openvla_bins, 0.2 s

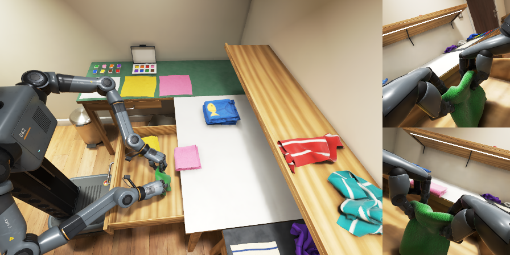R -154 301 969, 21 25 95, 94 -32 -13, 3, tips 17 32 124, 24 53 125, 6 50 125, -14 43 56. L -164 234 1008, 22 82 53, -94 4 33, 7, tips 16 -24 124, 23 -47 124, 6 -47 124, -14 -43 56. Base. Camera 1721, 5 -64 -77

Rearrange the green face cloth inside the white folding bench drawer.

120 136 126 128 129 127 0 128 128 128 128 128 128 128 128 128 128 128 128 121 136 126 128 128 128 0 128 128 128 128 128 128 128 128 128 128 128 128 128 128 128
